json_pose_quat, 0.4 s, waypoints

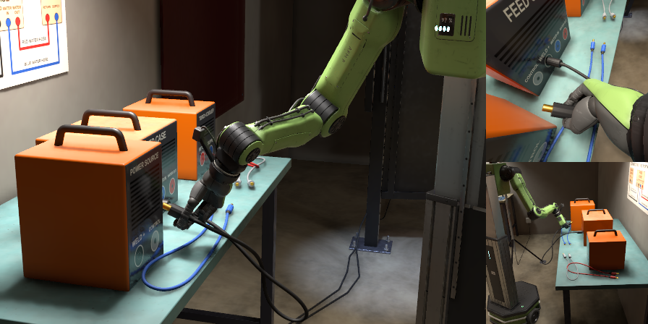R 405 -443 68, 68 -21 -71, -68 -55 -49, 0, tips 11 40 122, 23 55 125, 6 51 122, -10 43 56. Base. Camera 1328 612 588, -70 -66 -27, -69 72 1
{"arm": {"position": [0.405, -0.443, 0.068], "rotation": [0.087, -0.796, 0.469, -0.373], "gripper": 0.000, "thumb": [0.011, 0.040, 0.122], "index": [0.023, 0.055, 0.125], "middle": [0.006, 0.051, 0.122], "ring": [-0.010, 0.043, 0.056]}, "base": [0.000, 0.000, 0.000]}

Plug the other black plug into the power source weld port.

{"arm": {"rotation": [0.087, -0.795, 0.470, -0.374], "thumb": [0.017, 0.050, 0.119], "index": [0.022, 0.047, 0.122], "middle": [0.007, 0.051, 0.122], "ring": [-0.010, 0.042, 0.056]}}
